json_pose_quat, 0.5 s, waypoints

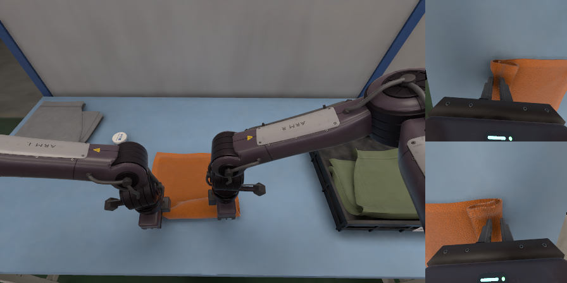R 395 -33 24, 2 -1 -100, -100 -5 -2, 18. L 381 158 32, 16 1 -99, 99 4 16, 14. Base. Head 0 49. Camera 133 1 647, 66 0 -75, 0 -100 0
{"right": {"position": [0.395, -0.033, 0.024], "rotation": [0.005, -0.725, 0.688, -0.009], "gripper": 0.018}, "left": {"position": [0.381, 0.158, 0.032], "rotation": [0.053, 0.689, 0.721, 0.057], "gripper": 0.014}, "base": [0.000, 0.000, 0.000], "head": [0.001, 0.851]}

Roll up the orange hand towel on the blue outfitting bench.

{"right": {"position": [0.400, -0.032, 0.027], "rotation": [-0.118, -0.716, 0.679, 0.109], "gripper": 0.023}, "left": {"gripper": 0.012}}
